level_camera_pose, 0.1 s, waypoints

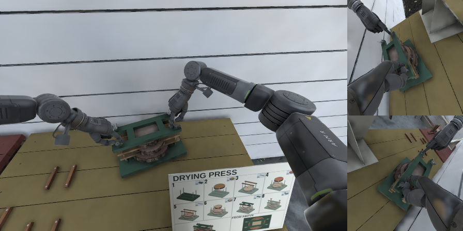R 39 475 432, 20 97 10, -87 22 -44, 0, tips 32 78 94, 32 113 120, 6 40 64, -10 37 59, -22 37 55. L -273 474 285, -19 98 -9, -87 -21 -44, 0, tips 33 -78 94, 25 -110 122, 5 -40 64, -10 -37 59, -22 -37 55. Base. Camera 685, 0 73 68, 100 0 0
R510619358520597510413522456000t500500500i500500500m500500500r500500500l500500500 L432619321481598491413479456000t500500500i500500500m500500500r500500500l500500500 B500500500

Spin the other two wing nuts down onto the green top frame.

R512619362520597510413523457000i496500500 L430619318481598489414478455000i505495498
